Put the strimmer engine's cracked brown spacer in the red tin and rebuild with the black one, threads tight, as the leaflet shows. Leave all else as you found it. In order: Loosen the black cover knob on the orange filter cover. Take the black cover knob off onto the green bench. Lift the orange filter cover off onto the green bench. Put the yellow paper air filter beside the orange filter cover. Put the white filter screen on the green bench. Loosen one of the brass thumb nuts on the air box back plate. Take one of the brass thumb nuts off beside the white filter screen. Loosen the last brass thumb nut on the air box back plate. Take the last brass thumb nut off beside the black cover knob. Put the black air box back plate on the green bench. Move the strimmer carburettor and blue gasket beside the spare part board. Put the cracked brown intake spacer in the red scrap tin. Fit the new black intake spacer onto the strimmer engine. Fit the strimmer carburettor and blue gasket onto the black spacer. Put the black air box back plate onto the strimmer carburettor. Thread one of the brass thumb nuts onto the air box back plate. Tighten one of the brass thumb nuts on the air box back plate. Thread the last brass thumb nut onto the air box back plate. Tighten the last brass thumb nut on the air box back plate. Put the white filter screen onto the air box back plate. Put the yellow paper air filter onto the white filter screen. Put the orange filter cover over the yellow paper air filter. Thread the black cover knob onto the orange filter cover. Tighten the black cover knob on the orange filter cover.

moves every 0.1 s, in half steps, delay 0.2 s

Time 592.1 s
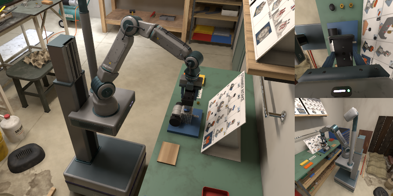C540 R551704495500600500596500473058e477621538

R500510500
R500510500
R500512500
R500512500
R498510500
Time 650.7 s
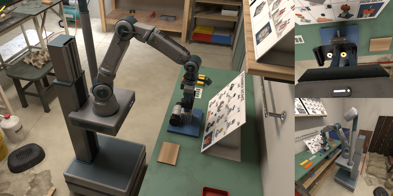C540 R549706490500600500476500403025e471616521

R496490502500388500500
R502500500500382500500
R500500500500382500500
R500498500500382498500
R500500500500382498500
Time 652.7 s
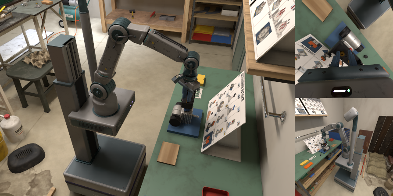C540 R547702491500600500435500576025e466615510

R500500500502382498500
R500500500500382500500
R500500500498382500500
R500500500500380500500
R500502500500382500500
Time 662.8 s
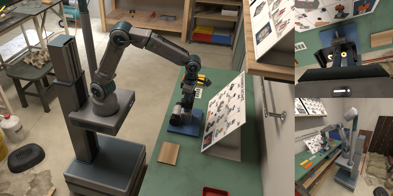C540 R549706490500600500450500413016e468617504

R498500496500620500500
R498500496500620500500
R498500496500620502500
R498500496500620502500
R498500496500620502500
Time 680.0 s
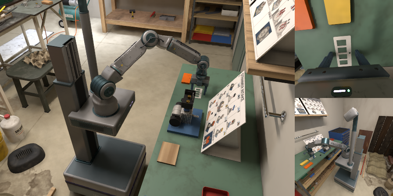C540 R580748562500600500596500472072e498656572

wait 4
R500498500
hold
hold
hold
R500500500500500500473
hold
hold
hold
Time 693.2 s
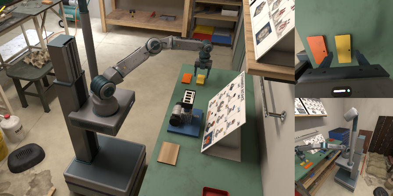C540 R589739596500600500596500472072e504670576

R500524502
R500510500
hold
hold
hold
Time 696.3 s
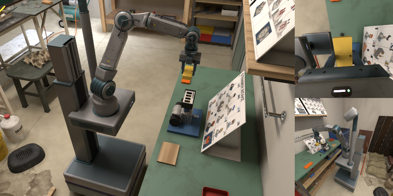C540 R552688530500600500596500473050e467619549

R478508408
R482512412
R485512426
R489508450
R493504472
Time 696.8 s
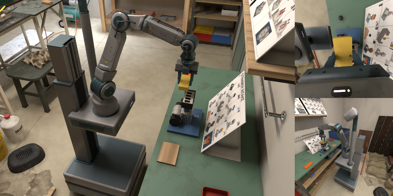C540 R545689505500600500596500473050e465616540

hold
hold
hold
hold
hold
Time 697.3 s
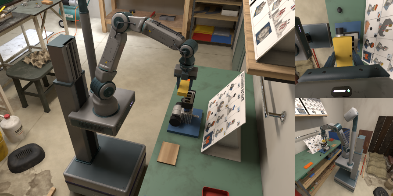C540 R543690497500600500596500473050e466616538

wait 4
R504500498
R508500496
R510502496
R510502498
R510502498
R512502498
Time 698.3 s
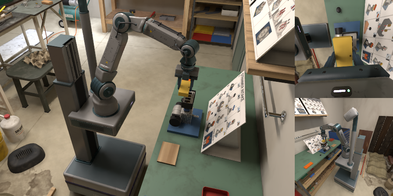C540 R545690497500600500596500473050e468617538

R510502496
R510502496
R510502496
R510502498
R510502498
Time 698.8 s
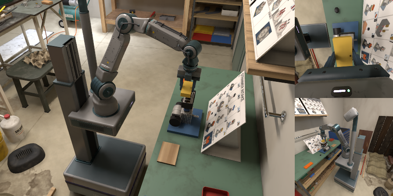C540 R548691496500600500596500473050e471619539

R510502496
R510502496
R510502496
R506502498
R502506500
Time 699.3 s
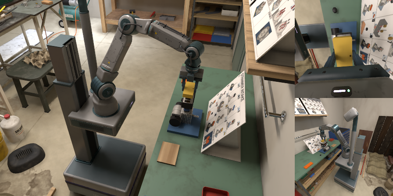C540 R550691495500600500596500473050e474620539

R500508500
R500508500
R500508500
R500510500
R500510500
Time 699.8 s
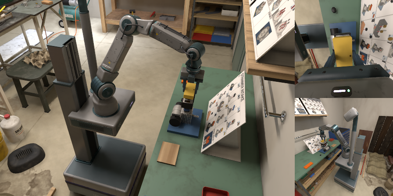C540 R551693495500600500596500473050e476621539

R500510500
R500510500e504502506
R500510500e504504506
R500510500e504502504
R500508498e502502502
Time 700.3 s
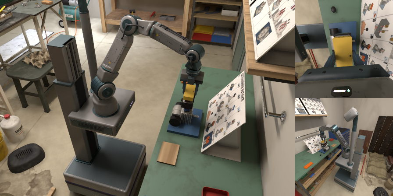C540 R551696495500600500596500473050e476621540

R500508498e502500500
R500508498e500502500
R498506498
R498508498
R500508498
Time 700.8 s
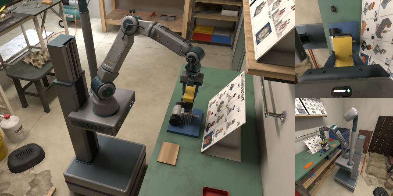C540 R551698495500600500596500473050e477622540

R500508498
R500508498500500500500
R498506500
R500508500
R500508500
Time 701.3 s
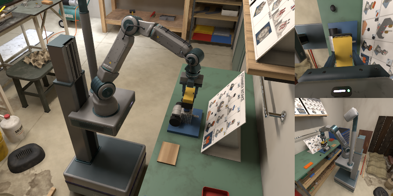C540 R551700495500600500596500473050e478622540

R500508498
hold
R500500500
hold
hold
hold
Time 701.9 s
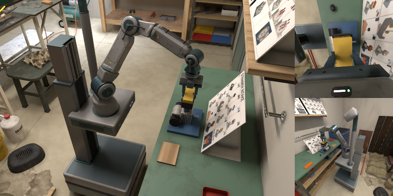C540 R551701495500600500596500473050e478622540

hold
hold
R500500498500500500522
hold
R500500500
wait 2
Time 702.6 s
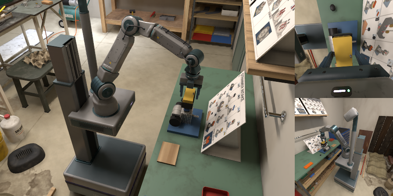C540 R551701495500600500596500473072e478622540

R500486500
R500466500
R500442504
R500426510
R505438542
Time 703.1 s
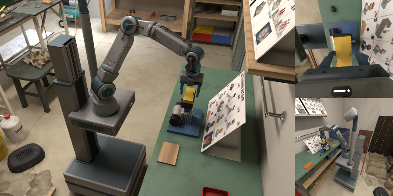C540 R551696495500600500596500473072e477621540

R511464582
R516490608
R516500614e489506542
R516512614
R516522614
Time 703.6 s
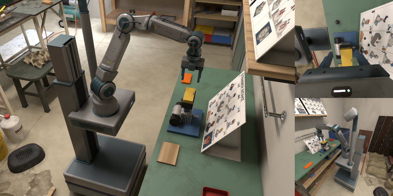C540 R554685514500600500596500473072e471619543

R516534610
R514542606
R514548606
R514550604
R514550604e513532554
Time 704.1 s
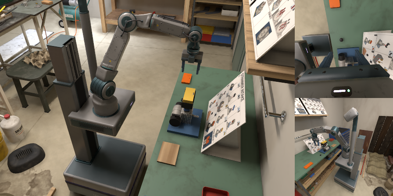C540 R558693543500600500596500473072e471623554

R514550604
R514550604
R514550602
R514550604502502500500
R516552604
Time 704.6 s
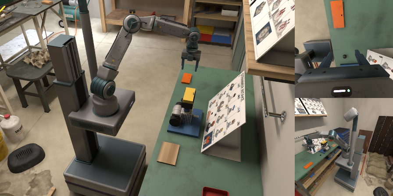C540 R562707571500600500596500473072e474632568

R514556600
R514562594
R511570576e517556542
R507580552
R503570528
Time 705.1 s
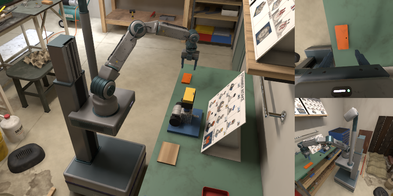C540 R566724599500600500596500472072e481648582

R502548510
R500524500
hold
R500500500
hold
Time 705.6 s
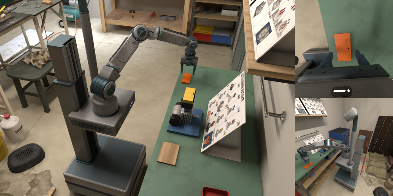C540 R567736603500600500596500472072e483653585

hold
hold
R500514500500500500506
R498530500
R498542500
R500544500
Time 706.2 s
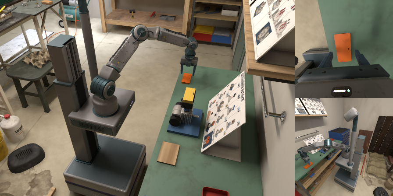C540 R567739603500600501596500472078e484654586

R500538500
R500526500
R500512500
hold
hold
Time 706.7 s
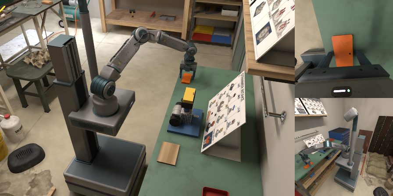C540 R566747603500600501596500472078e485657587

hold
R500498500498500500476
hold
hold
hold
R500488498
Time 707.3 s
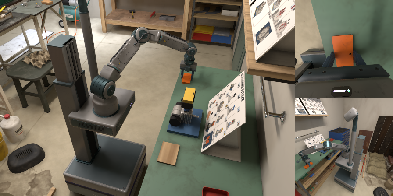C540 R567747603500600500596500472058e485658587

R500466498500500500495
R498432496
R496402492e480460484
R493390472e476450476
R487400440e473440465
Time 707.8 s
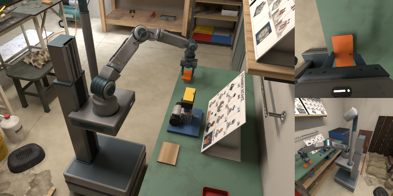C540 R566737603500600500596500472058e484655586

R482418410e471434455
R478434396e471436451
R476440392e471442451
R476442390e473446450
R476442390500500500500e475450448
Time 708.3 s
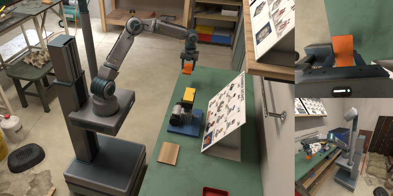C540 R562714583500600500596500472058e476639576

R478442390
R478442390
R476442390
R476444392
R478446392
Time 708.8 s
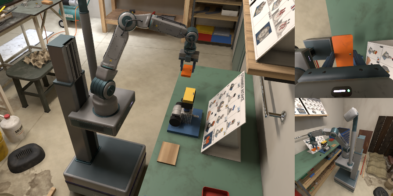C540 R556699554501600500596500472058e469626562

R478454390
R476468390e489482458
R476484394
R478498398
R478508400
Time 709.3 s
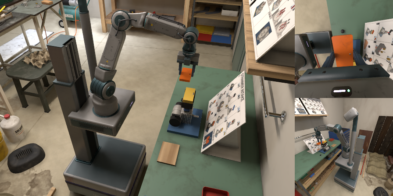C540 R549687522500600500596500472058e464617545

R478512404
R481512418
R487508442
R493504468
R498500488
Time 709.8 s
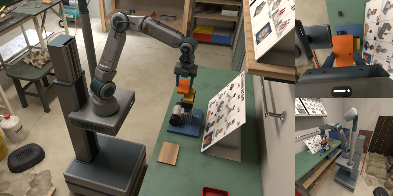C540 R544689500500600500596500472058e465616539

hold
hold
R500500500
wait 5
R502500500
R506502498
R510502496
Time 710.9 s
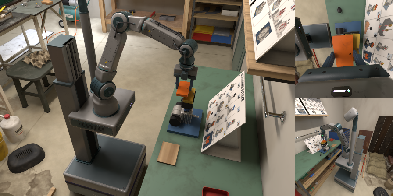C540 R543690498500600500596500472058e466616538

R510502496
R510500498
R510500498
R510502498
R510502498
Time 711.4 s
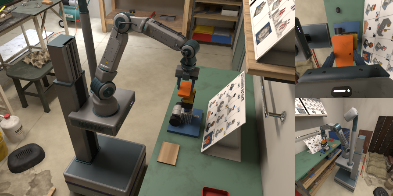C540 R545690497500600500596500472058e469617538

R510502496
R510502496
R512502496
R512500498
R510500498
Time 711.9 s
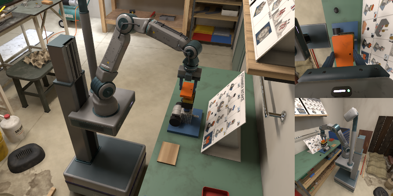C540 R548691496500600500596500472058e473619539

R510502496
R508502496
R504504498
R500506500
R500510500
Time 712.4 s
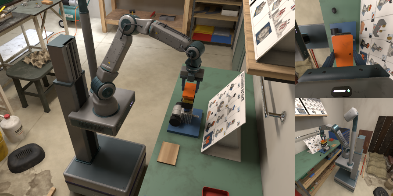C540 R551691495500600500596500472058e475620539

R500512500
R500512500
R500510500
R500510500
R500512500e506504506
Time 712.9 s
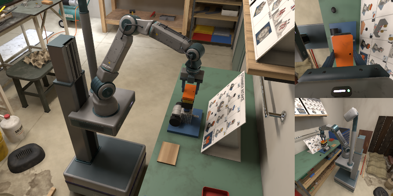C540 R551694495500600500596500472058e476621539

R500512500e506504508
R500512500
R500510500
R500510500
hold
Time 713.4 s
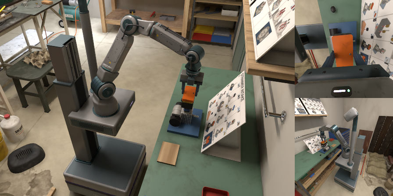C540 R551697495500600500596500472058e477621540

hold
R500500500
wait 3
R500500500500500500520
hold
hold
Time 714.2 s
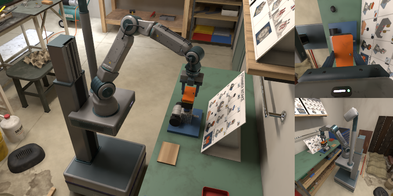C540 R551697495500600500596500472070e477622540

hold
R500498500
R500482500
R500464502500498500500
R500446516500486500500
R501440536500472500500
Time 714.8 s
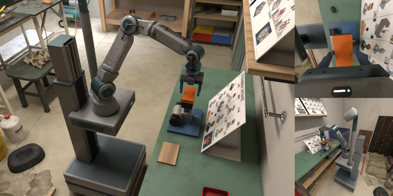C540 R551694496500600500596500473078e476621540

R503458570500446500500
R504484598500424500500
R504504614500412500500
R504514616502408500500
R504532610502404500500e490500518
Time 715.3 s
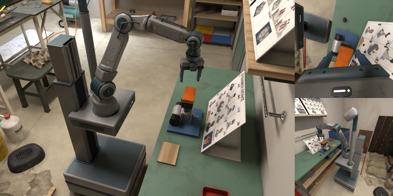C540 R552686516500600499597500526078e468617540

R504554600500404500500
R505580580500404498500
R503596558502404498500
R501608534502404500500
R500614518500408500500
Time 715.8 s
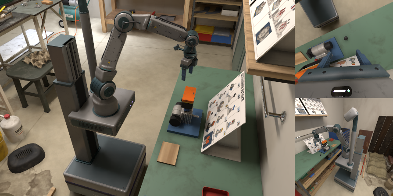C540 R553699538500600500549500587078e467618544

R500610506500414498500
R500598502500422498500
R500580500500436500500e536520505
R500564500500450500500e530518505
R500542500502466498500e520512500
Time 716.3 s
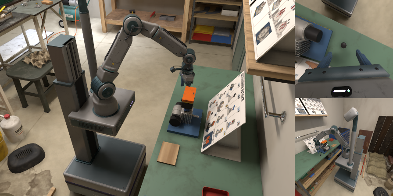C540 R553727542500600500473500596078e477622545

R500524498502480498500
R500510498500492500500
hold
hold
hold
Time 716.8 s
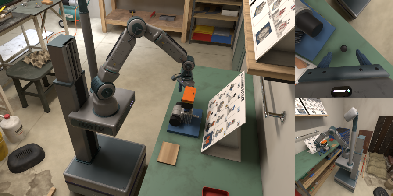C540 R554736542500600500452500588078e482626545

hold
R498514500500498500464
R498530500500496500500
R498542500500496500500
R500546500
R500538500
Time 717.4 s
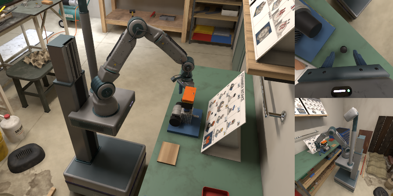C540 R553739542500600500451500587044e483626545

R500524498
R500510498
hold
hold
hold
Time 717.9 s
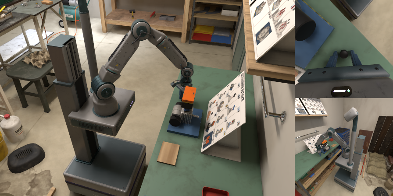C540 R553747542500600500450500587042e487630546

R500500500500500500481
hold
hold
hold
R500488500500498500500
R500468500500494500494
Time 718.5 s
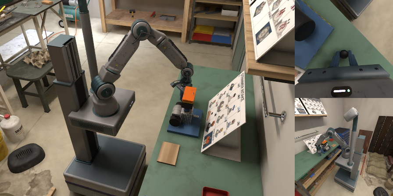C540 R553747542500600500450500587027e487630546

R500444500500476500500
R500420500500450498500
R500400498500424498500
R498386498500408500500
R500380498500400500500
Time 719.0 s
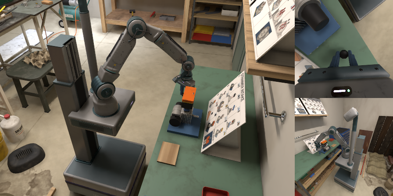C540 R553734542501600500429500571026e482625543

R500376494500396500500e457474471
R500378482500394500500
R501386464500394500500
R501402438500394500500
R502424416500394500500
